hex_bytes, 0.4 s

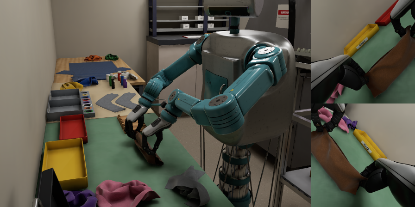R -90 548 1241, 0 100 0, -84 0 -54, 0, tips 12 47 121, 23 55 125, 4 56 126. L -11 529 1055, 3 100 1, 96 -3 29, 0, tips 17 -44 122, 17 -58 125, 4 -52 123. Base. Camera 589, 0 31 95, 100 0 0

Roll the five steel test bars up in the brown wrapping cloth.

8027E47BF800800800FFF8008008008008008008008008007FC8177E2800800800FFF800800800800800800800800800800800800
